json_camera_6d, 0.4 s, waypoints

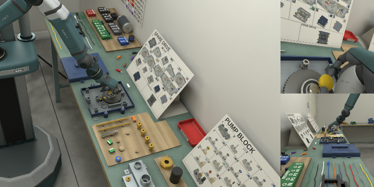R -149 -5 1547, -3 60 80, 94 29 -18, 14, tips 18 27 106, 18 66 108, 6 45 63. Base. Camera 1109, 12 -73 -67
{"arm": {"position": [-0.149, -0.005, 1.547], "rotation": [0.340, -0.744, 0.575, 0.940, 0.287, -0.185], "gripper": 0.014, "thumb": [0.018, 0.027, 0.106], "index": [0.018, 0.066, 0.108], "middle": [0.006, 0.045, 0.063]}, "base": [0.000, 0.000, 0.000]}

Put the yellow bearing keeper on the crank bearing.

{"arm": {"position": [-0.156, -0.006, 1.566], "rotation": [0.327, -0.752, 0.572, 0.944, 0.284, -0.165], "gripper": 0.012, "thumb": [0.018, 0.027, 0.105], "index": [0.018, 0.063, 0.107], "middle": [0.006, 0.044, 0.065]}, "base": [0.000, 0.000, 0.000]}
